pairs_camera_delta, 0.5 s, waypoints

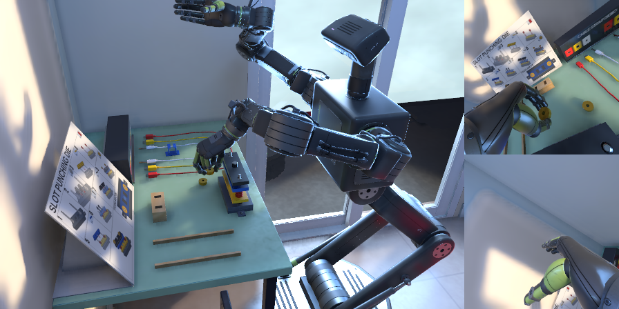R -116 -420 1162, -72 20 -66, -68 -40 62, 96, tips 15 -12 123, 21 106 124, 4 106 125, -13 107 122, -28 104 102. L -71 44 1250, -7 83 56, 97 -8 25, 21, tips 16 -25 124, 23 -61 125, 6 -62 126, -9 -40 59, -21 -40 53. Camera 815, 0 -85 -52

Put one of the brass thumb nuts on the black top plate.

R: position x=+0 y=+0 z=+0 | L: position x=+45 y=-65 z=+30 rotation rx=+2.8 ry=-29.9 rz=-21.2 grip=-14 thumb thumb_x=+0 thumb_y=-15 thumb_z=-4 index index_x=-1 index_y=+6 index_z=-2 middle middle_x=+0 middle_y=+9 middle_z=-4 ring ring_x=-1 ring_y=-2 ring_z=-3 little little_x=+0 little_y=-2 little_z=-2
